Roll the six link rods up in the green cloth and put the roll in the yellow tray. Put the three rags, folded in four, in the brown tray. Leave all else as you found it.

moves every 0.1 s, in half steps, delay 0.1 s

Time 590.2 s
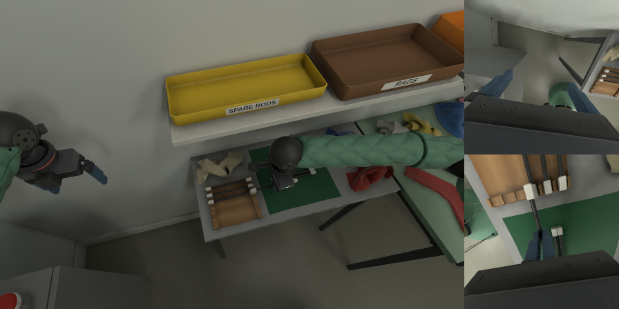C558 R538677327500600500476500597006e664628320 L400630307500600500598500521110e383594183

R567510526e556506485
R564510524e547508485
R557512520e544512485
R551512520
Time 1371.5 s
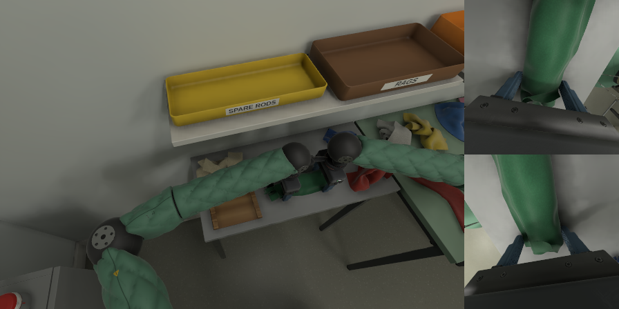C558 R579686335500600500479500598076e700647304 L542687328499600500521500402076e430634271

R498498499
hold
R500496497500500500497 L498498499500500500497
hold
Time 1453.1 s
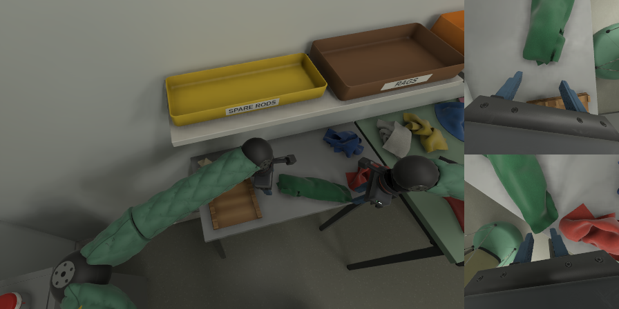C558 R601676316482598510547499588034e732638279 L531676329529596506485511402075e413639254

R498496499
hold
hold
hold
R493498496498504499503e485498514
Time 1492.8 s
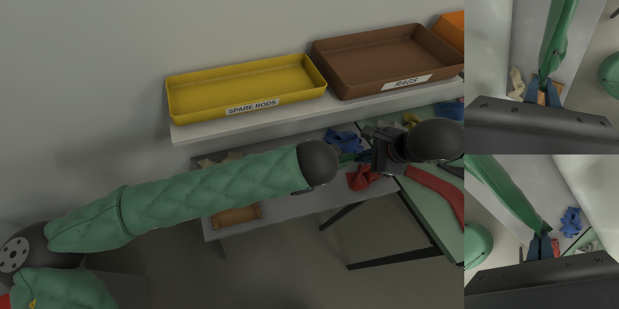C558 R590636330486592536522467592002e720607291 L536636319499593537523536410013e418598260

R498452499e497460503 L500452497e500460503
R500450497e497458503 L498452496e499460502
R498450496e497458503 L498452496e502462501
R497448497e495458503 L500450497e502460501
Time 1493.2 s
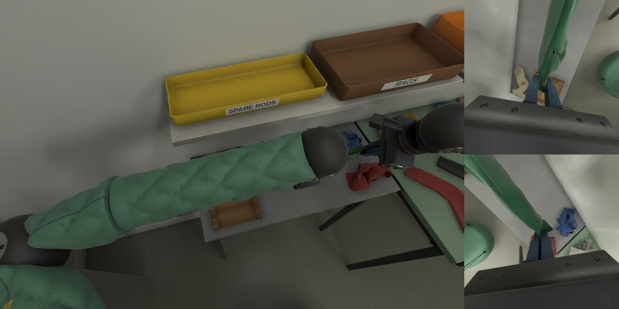C558 R590628330486592536522467592002e720600291 L536628318499593537523536410013e418591260

R497448497e495456503 L498448499e503458503
R500448497e497456503 L498448499e500456503
R500452497e497458503 L498450496e499460502
R498452499e496460505 L498452496e500460503
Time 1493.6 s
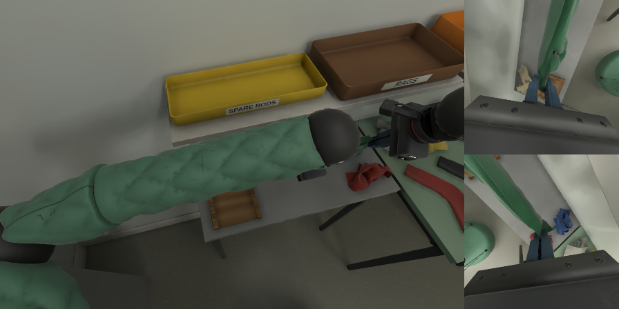C558 R590616330486592536522467592002e720588291 L536617319499593537523536410013e418579260

R497452497e495460503 L498454499e502462501
R497450497e495458503 L498450499e502460501
R498450496e497458503 L498448496e502460501
R500452497e497462503 L498452496e503460503
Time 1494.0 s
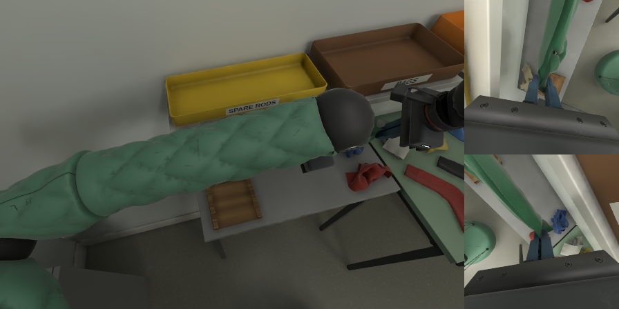C558 R590607330486592536522467592002e720578291 L536607319499593537523536410013e418569260

R500454497e496464505 L500456497e502462504
R497456497e495464503 L500456497e503466503
R497452497e495460503 L498454499e502464501
R497450497e495458503 L497450497e502460501
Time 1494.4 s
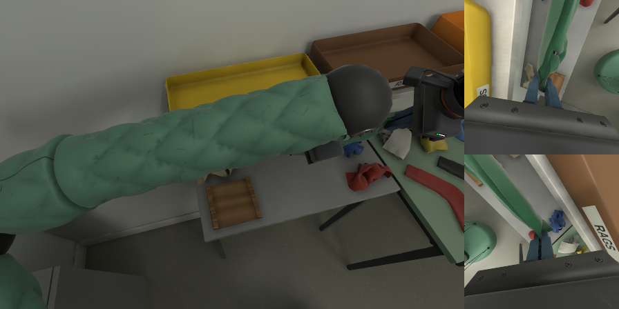C558 R590598330486592536522467592002e719569292 L536598319499593537523536410013e418560260

R498450496e497458503 L498450496e502460501
R498452496e496460505 L498452496e500464503
R500452497e496462505 L500454497e502462504
R498456499e495466503 L500458497e502466501
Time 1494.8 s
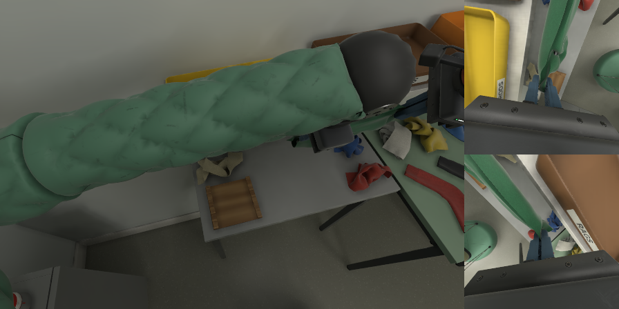C558 R590589330486592536522467592002e720560291 L536589319499593537523536410013e418551260

R498454499e495462503 L500454497e502464501
R497450497e495456503 L497448497e502460501
R498446496e496454505 L497446497e499456502
R498450496e495460503 L498452496e502460501
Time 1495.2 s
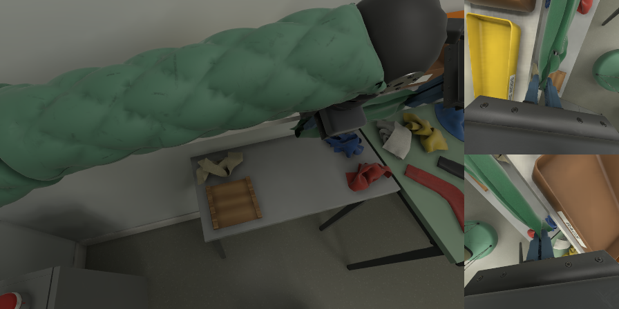C558 R590581330486592536522467592002e720553291 L536581319499593537523536410013e418544260

R498452496e495460503 L498452496e503460503
R498452496e495460503 L498452496e503460503
R497452497e495458503 L500452497e502460501
R497458497e495460503 L500458497e502464501
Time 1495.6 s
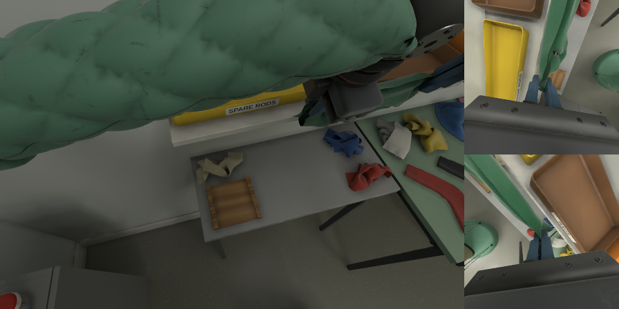C558 R590570330486592536522467592002e720541291 L536570319499593537523536410013e418532260

R498464496e495464503 L498464496e502470501
R498470496e497476503 L497472497e502478501
R498478496e496488505 L497480497e500490503
R498484499e496494505 L497486497e503496503
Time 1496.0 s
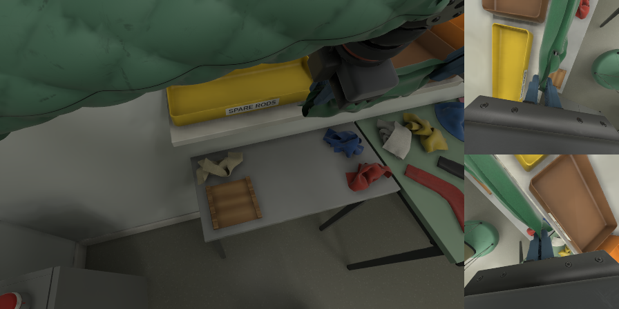C558 R590565330486592536522467592002e720535291 L536565319499593537523536410013e418526260

Re496502505
hold
hold
hold
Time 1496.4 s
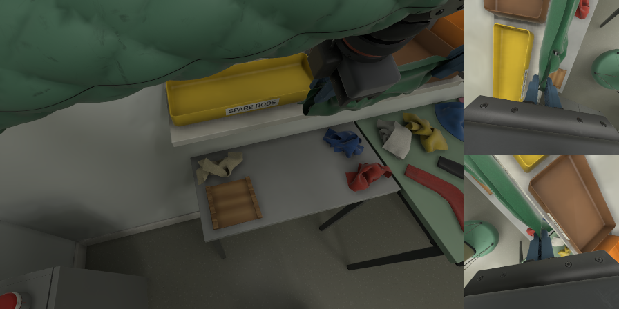C558 R590564330486592536522467592002e720534291 L536564319499593537523536410013e418525260

hold
hold
L500496497
hold
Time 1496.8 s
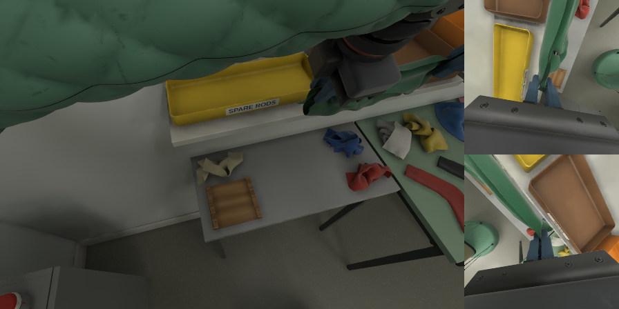C558 R590564330486592536522467592002e720534291 L536564319499593537523536410013e418525260

hold
hold
R494490500 L496490499
R490482502 L490482502
R488476505 L488476505
